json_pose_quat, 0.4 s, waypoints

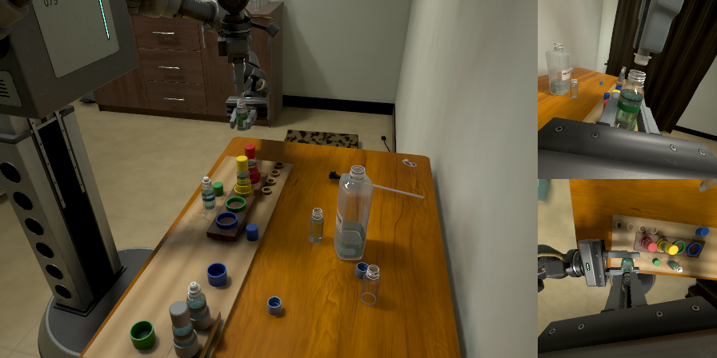R 438 133 249, 0 0 -100, 38 -92 0, 11. L 442 115 159, 17 -98 0, -98 -17 0, 29. Base. Camera 794 -728 590, -26 79 -55, 95 31 -2
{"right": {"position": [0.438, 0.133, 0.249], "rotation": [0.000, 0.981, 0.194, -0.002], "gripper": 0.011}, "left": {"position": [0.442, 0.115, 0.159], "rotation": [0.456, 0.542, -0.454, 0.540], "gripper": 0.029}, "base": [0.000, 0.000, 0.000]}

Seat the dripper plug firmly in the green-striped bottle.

{"right": {"position": [0.438, 0.133, 0.246], "gripper": 0.007}, "left": {"gripper": 0.019}}
